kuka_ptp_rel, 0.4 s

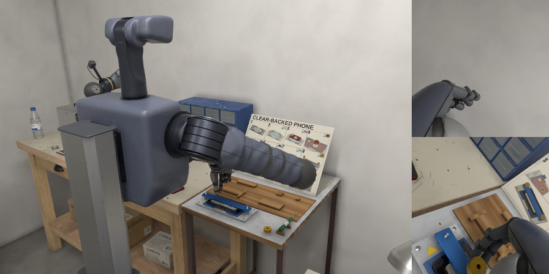R joints 59 30 -90 123 24 -77 71, 414 -6 72, -1 0 -100, 90 43 -1, 21, tips 15 29 124, 24 64 125, 7 65 125, -10 42 56, -22 42 51. L joints 32 19 53 134 62 -85 72, 434 406 526, 71 -68 17, -67 -73 -14, 96, tips 15 12 123, 21 -106 124, 4 -106 125, -13 -107 122, -28 -104 102. Torso joints 807. Base. Camera -552 -718 701, 74 59 -32, 61 -79 -4

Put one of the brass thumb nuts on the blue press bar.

R: PTP_REL {A1 -0.44, A2 -10.85, A3 -1.12, A4 -7.98, A5 -1.60, A6 -2.94, A7 3.31}
R: GRIP(5.8)
L: PTP_REL {A1 0.02, A2 -0.03, A3 -0.13, A4 0.22, A5 -0.11, A6 -0.04, A7 0.16}
